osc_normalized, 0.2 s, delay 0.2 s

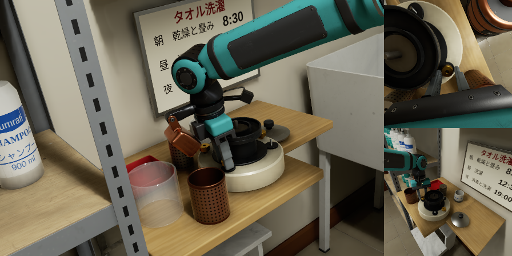R 672 143 76, -5 -13 -99, -94 35 0, 31. Camera 59 667 518, 74 -54 -40, -64 -75 -16

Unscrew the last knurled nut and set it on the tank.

[0.000, 0.000, 0.000, 0.000, 0.001, -0.007, 0.44]
